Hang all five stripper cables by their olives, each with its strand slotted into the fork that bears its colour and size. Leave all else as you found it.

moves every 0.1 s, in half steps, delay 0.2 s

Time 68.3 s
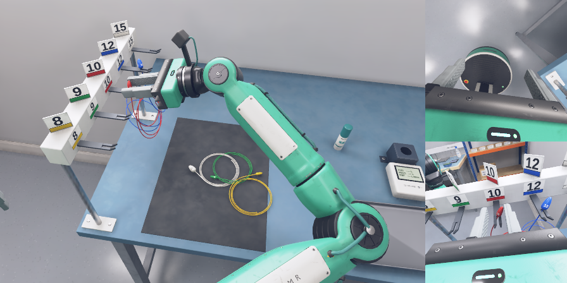C549 R453609382405526515516500599029e561627306 L374654325500600499588500547110e298610273

R535490491497500499500
R551492490491504497500
R563494488479508494500e515500474
R572502490467512489500e512502477
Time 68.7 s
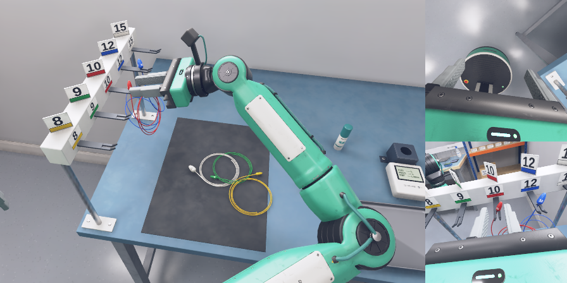C549 R459608381405526515516502599029e562626303 L374654325500600499588500547110e298610273

R575512491453516485500
R573522494444522482500
R574532495441526479500
R575538497441530479500
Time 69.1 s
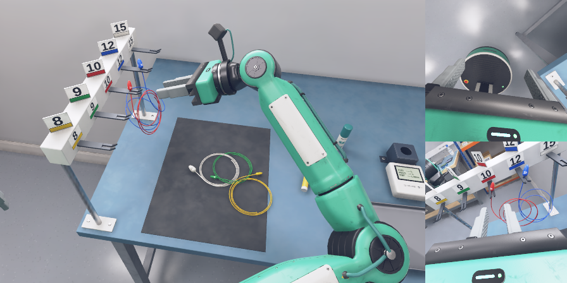C549 R474610380409539516527526593029e565626297 L374654325500600499588500547110e298610273

R572542496441534479500
R572546496443538478500
R570548497445540478500
R568552497448542476500
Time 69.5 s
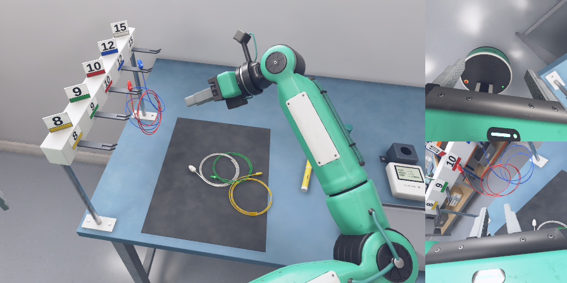C549 R490618380420559514552556564029e566624294 L374654325500600499588500547110e298610273

R568554495451544478500
R565556494453548477500
R565556494457550476500e502494493
R565558494459552475500e502496493
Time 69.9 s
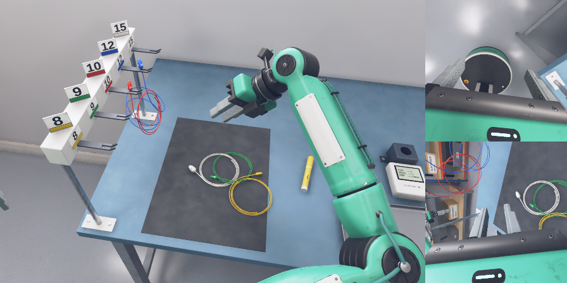C549 R507632379438578511578561514029e568621290 L374654325500600499588500547110e298610273

R563560495463554476500
R560564496465556475500
R557564495469558474500
R554564493473560473500
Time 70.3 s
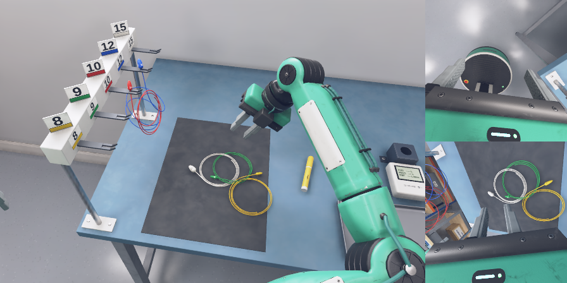C549 R519643379454589508584546472029e568620288 L374654325500600499588500547110e297610273

R552566492474562472500
R546568492479562473500
R541570491483562472500
R533566492487558473500
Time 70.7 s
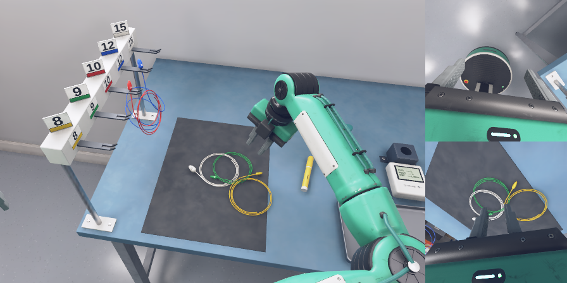C549 R531658378476597505568520430029e568617286 L374654325500600499588500547110e297610273

R523560495490552476500
R515548495494540481500
R507530496496526489500
R503514495498516494500
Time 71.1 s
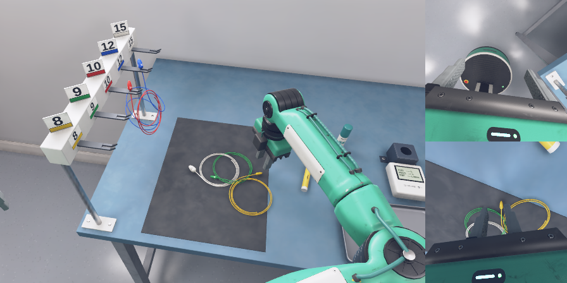C549 R537672377496600501537503407029e568615287 L374654325500600499588500547110e297610273

hold
hold
hold
R499498496
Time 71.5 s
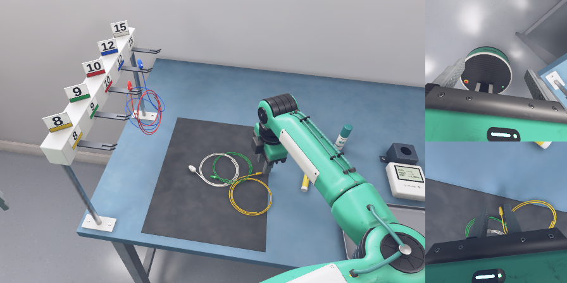C549 R538675377500600500527500404029e567614288 L374654325500600499588500547110e297610273

R496500495
R493502492
R493504490
R493504490e501510502
R493504492e501508502
R491502492
